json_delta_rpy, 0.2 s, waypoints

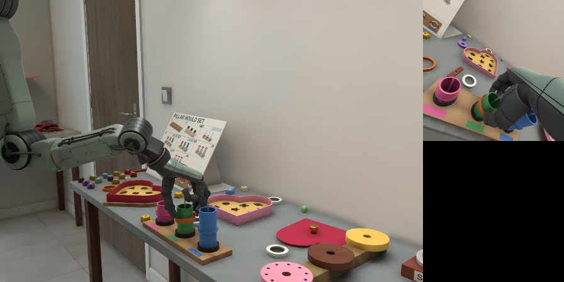R 364 -417 888, 6 -2 -100, 92 -39 6, 49, tips 19 22 148, 31 90 150, 8 90 150, -13 48 79. Base. Camera -401 -1114 1262, 77 61 -17, 62 -79 -1

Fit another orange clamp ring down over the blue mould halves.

{"arm": {"position": {"x": 0.0, "y": -0.1, "z": 4.9}, "grip": 0.46, "thumb": {"thumb_x": 0.0, "thumb_y": -4.0, "thumb_z": 0.0}, "index": {"index_x": 0.0, "index_y": 3.5, "index_z": 0.0}, "middle": {"middle_x": 1.0, "middle_y": 4.0, "middle_z": 0.0}, "ring": {"ring_x": 0.0, "ring_y": 0.2, "ring_z": 0.5}}}
